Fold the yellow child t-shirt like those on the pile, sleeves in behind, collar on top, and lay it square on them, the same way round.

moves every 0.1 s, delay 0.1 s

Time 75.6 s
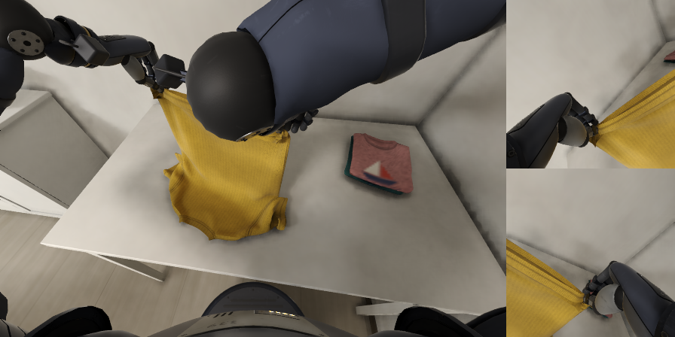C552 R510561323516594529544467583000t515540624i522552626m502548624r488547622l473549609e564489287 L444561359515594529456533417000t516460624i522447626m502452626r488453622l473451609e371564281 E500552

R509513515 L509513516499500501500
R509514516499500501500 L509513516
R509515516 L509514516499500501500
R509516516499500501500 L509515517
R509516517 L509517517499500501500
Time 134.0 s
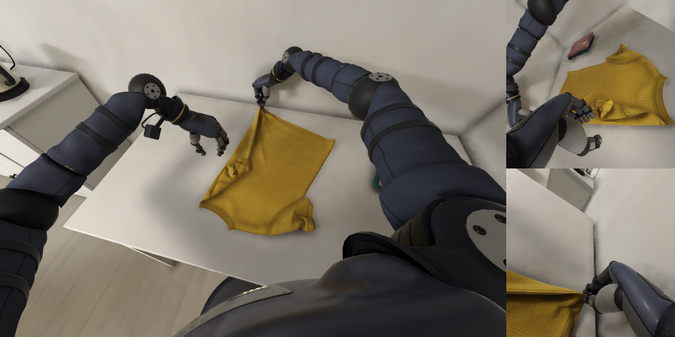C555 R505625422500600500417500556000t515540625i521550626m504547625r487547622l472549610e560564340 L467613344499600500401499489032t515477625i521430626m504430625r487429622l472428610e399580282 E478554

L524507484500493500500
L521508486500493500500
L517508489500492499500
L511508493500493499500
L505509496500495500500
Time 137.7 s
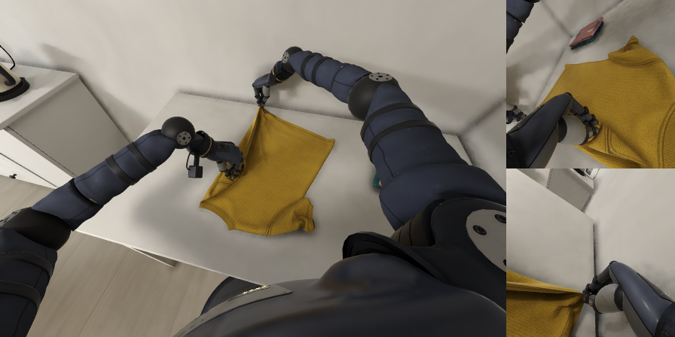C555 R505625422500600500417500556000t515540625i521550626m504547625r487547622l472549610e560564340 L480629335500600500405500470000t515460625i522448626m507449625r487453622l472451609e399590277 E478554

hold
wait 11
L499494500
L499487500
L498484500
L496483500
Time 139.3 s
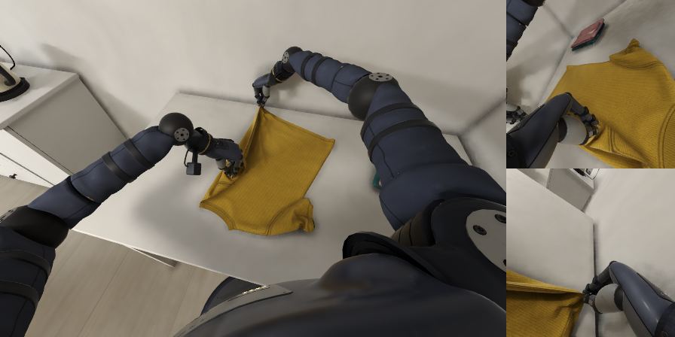C555 R505625422500600500417500556000t515540625i521550626m504547625r487547622l472549610e560564340 L480625335500600500405500470000t516460625i522448626m507449625r487453622l472451609e399589278 E478554

L495482500
L494482500
L493483501
L492483502
L489484503
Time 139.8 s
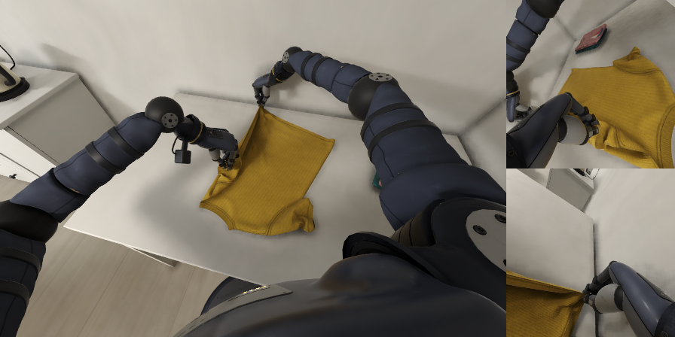C555 R505625422500600500417500556000t515540625i521550626m504547625r487547622l472549610e560564340 L477616336500600500405500470000t516460625i522448626m507449625r487453622l472451609e397584278 E478554

L487484505
L483484508
L480485510
L479486512
L477489513
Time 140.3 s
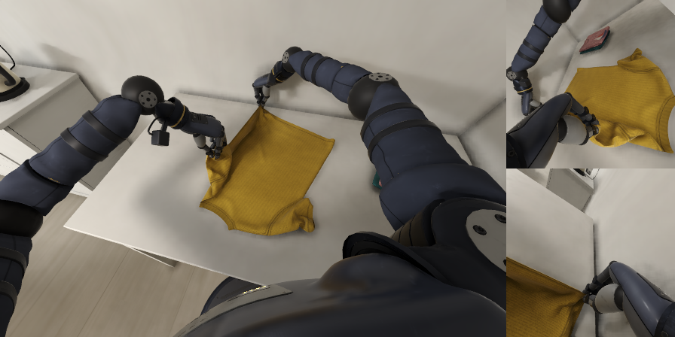C555 R505625422500600500417500556000t515540625i521550626m504547625r487547622l472549610e560564340 L468607340500600500405500470000t516460625i522448626m507449625r487453622l472451609e394579278 E478554

L477493513
L478496513
L478500514
L478503514
L479505513
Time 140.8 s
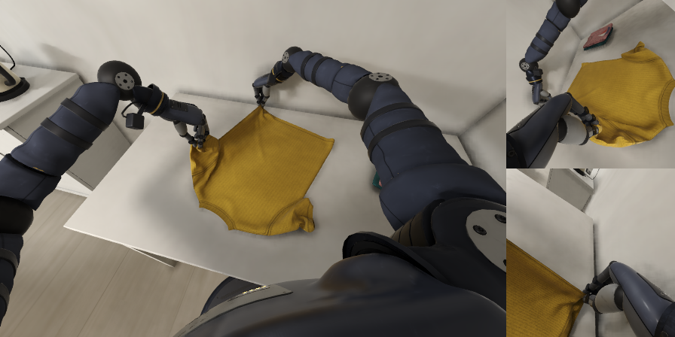C555 R505625422500600500417500556000t515540625i521550626m504547625r487547622l472549610e560564340 L455605347500600500405500470000t516460625i522448626m507449625r487453622l472451609e392577278 E478554

L479506513e499497500
L480507513e500496501
L482508512
L484510510
L486510509
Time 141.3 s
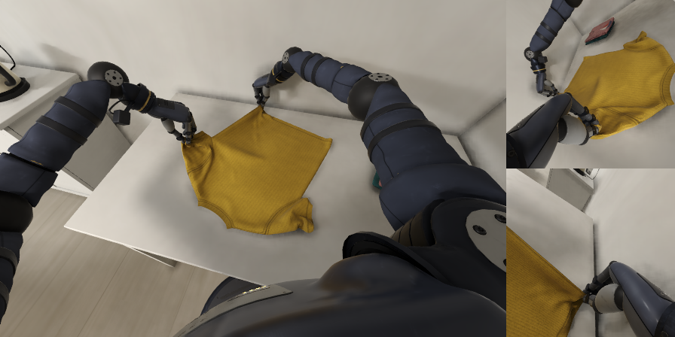C555 R505625422500600501417500556000t515540625i521550626m504547625r487547622l472549610e560564340 L444609354500600500405500470000t516460625i522448626m507449625r487453622l472451609e392576279 E478554

L488511509
L489512508
L490513506
L491513506
L492512505
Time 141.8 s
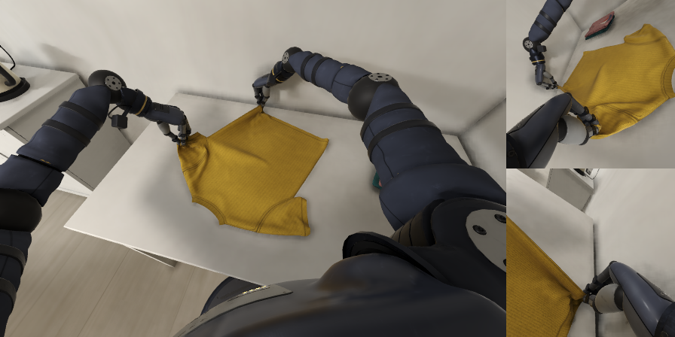C555 R505625422500600500417500556000t515540625i521550626m504547625r487547622l472549610e560564340 L438616359500600500405500470000t516460625i522448626m507449625r487453622l472451609e394577279 E478554

L494510504
L497506502
hold
hold
hold
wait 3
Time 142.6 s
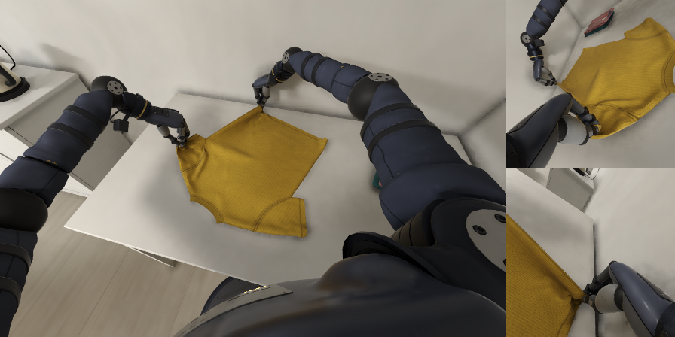C555 R505625422500600500417500556000t515540625i521550626m504547625r487547622l472549610e560564340 L436619360500600500405500470000t516460625i522448626m507449625r487453622l472451609e396579280 E478554

hold
R501499499500501501500 L502497498501498500500
R501498499 L505495495501496501500
R502498498501500501500 L506494494501495501500
R502498498501500502500 L508494493501495500500
R503498498501500502500 L509494492501495500500
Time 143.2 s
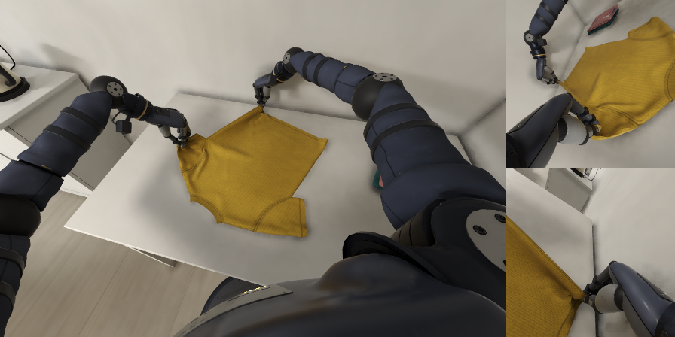C555 R506625422499600501418498557000t515540625i521550626m504547625r487547622l472549610e562563340 L438617358499600502407499464000t516460625i522448626m507449625r487453622l472451609e393579278 E478554

R503498498 L510493492501495500500
R503497497501500502500 L510493491502494501500
R503497497 L511494490502493501500e490498492
R504498497502500503500 L512495490503492501500
R505497497503501505500 L513495490504491502500
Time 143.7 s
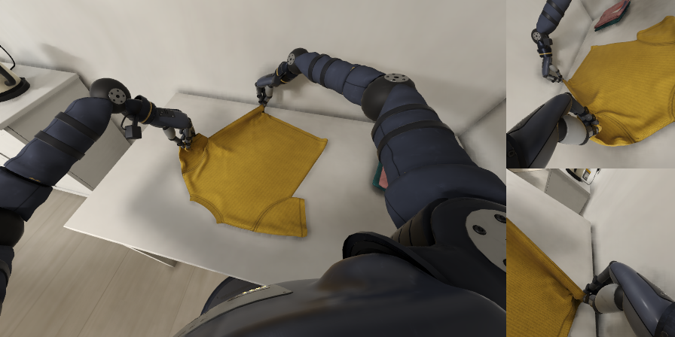C555 R507623420495600503418494557000t515540625i521550626m504547625r487547622l472549610e567563339 L444614354497600505411500453000t516460625i522448626m507449625r487453622l472451609e389579274 E478554

R506498495504501506500 L514496489504490503500
R507498495504500506500 L515496488504490503500
R508498495504500506500 L515496488505489504500
R507497494505501507500 L516497488505489504500
R508498494505501507500 L517498487505489504500
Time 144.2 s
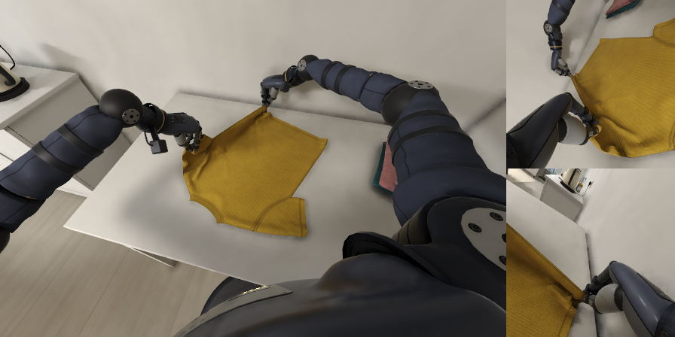C555 R510622418484598511420481557000t515540625i521550626m504547625r487547622l472549610e578565335 L452611348489599512422499437000t516460625i522448626m507449626r487453622l472451609e385579270 E478554

R509499494505501507500 L517498487505489504500
R509501493505500508500 L518500487504489504500
R509502493506500508500 L518503488504489505500
R509503493506501508500 L518505488504489506500
R509503493506501509500 L518506487504489506500
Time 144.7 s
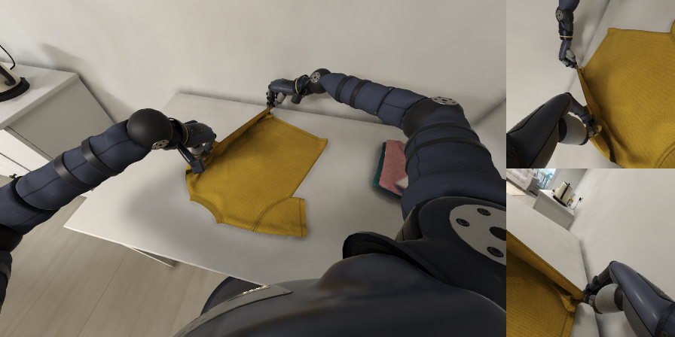C555 R514622415471593521425464555000t515540625i521550626m504547625r487547622l472549610e589570329 L461612341477596517438499422000t516459625i522448626m507449626r487453622l472451609e388580273 E478554

R510504493506500509500 L517507488504489507500
R510505493506500508500 L517508489504490506500
R508505494506501508500 L516508490504490506500
R507505494505501508500 L514508490503491506500
R506505494505500507500 L513509491502492505500e520504511
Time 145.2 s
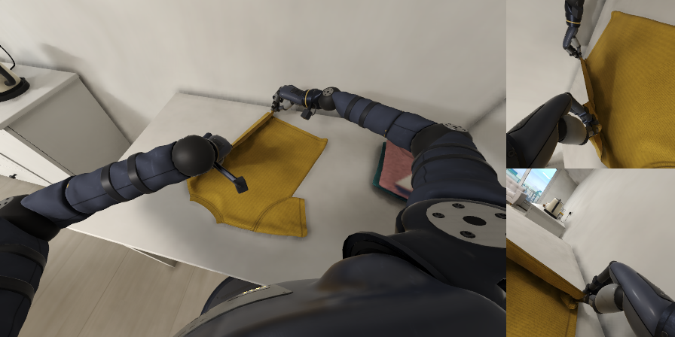C555 R519624412457584532433446551000t515540625i521550625m504547625r487547622l472549610e597579320 L470616335463591519455500411000t516459625i522448626m507449626r487453622l472451609e399584280 E478554

R506505495505499506500 L512510491502493504500e519503510
R506506495504500506500 L512511492502494504500
R506506496504500506500 L511512493501494504500
R505505496504500505500 L510512494501494504500
R504506496503500505500e496520489 L508513494501495504500
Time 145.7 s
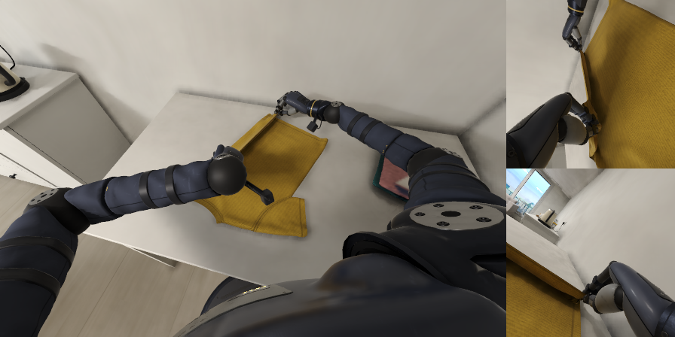C555 R522626409447576539439435545000t515540625i521550625m504547625r487547622l472549610e598590313 L476621331454587516467500406000t516459625i522448626m507449626r487453622l472451609e410587285 E478554

R504505497503500505500e494520489 L507512495501496503500
R504506497503500504500e494518490 L507511495501496502500
R503505498503500503500e494515492 L506510496501496502500
R502504498503500503500e495513493 L505509497501496502500
R501502499e497508496 L503505498
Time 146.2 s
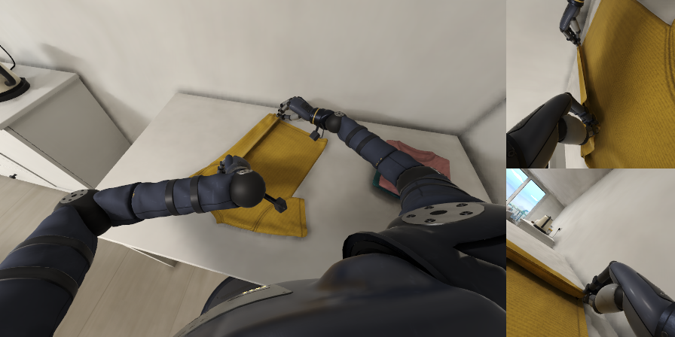C555 R524629408442569543445428541000t515540625i521550625m504547625r487547622l472549610e596600308 L479628328448584514475500403000t516459625i522448626m507449626r487453622l472451609e417591287 E478554

hold
hold
hold
hold
L503501500500500501500
L506501501500499501500
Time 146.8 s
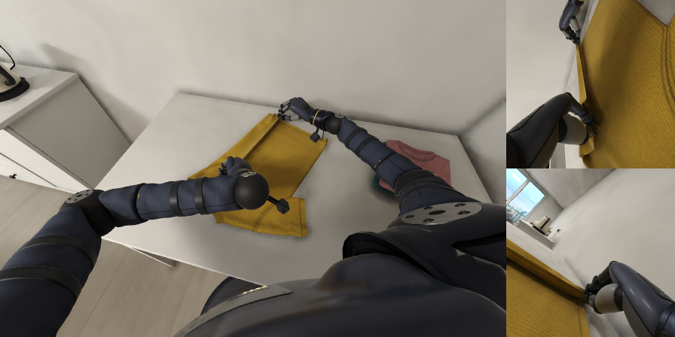C555 R524629408441568544445427541000t515540625i521550625m504547625r487547622l472549610e595602307 L480628328447584513476500403000t516459625i522448626m507449626r487453622l472451609e419591287 E478554

L508501501500499501500
L510501501500499501500
L510502502501499502500
L510501502501499502500
L508501502
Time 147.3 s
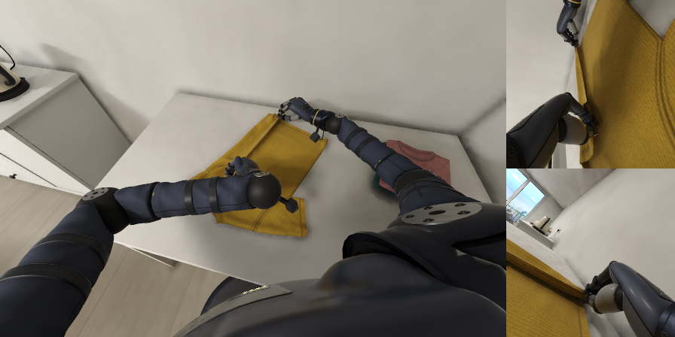C555 R524629408441568544445427541000t515540625i521550625m504547625r487547622l472549610e595602307 L485629329445582513477500403000t516459625i522448626m507449626r487453622l472451609e425592288 E478554

L506501501500499501500
L504500500
hold
hold
L499500500
hold
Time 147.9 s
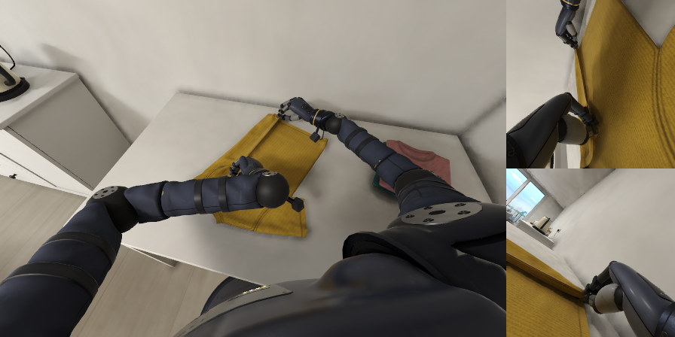C555 R524629408441568544445427541000t515540625i521550625m504547625r487547622l472549610e595602307 L487629329443582512479500402000t516459625i522448626m507449626r487453622l472451609e429592289 E478554

hold
Rt506537479i497479489m501491494r500502500l500502500 L500500500t505463479i496523489m498511494r500498500l500498500
Rt503518491i499494496m500503498r500508500l499507501 Lt502482491i498509496m498501497r500492500l499493500
Rt501495499i500512501m499512501r500517500l499516500 Lt500506499i499490500m497488500r499482500l499482501
Rt500486500i499516501m498519501r500518500l500517500 Lt499514500i499486500m498485500r500486500l500482500
